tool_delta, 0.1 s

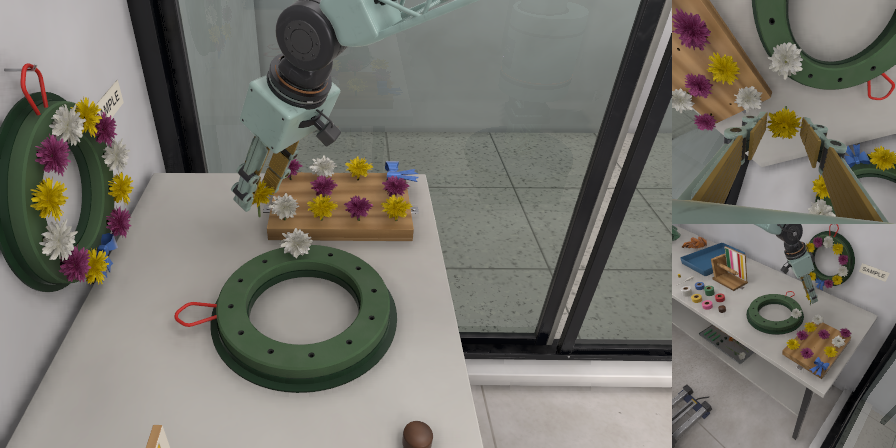R -138 525 798, -34 90 27, -61 1 -79, 59. Base. Camera 655, 0 61 80, 100 1 0

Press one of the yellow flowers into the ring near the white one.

R519548491497501495499 B500500500
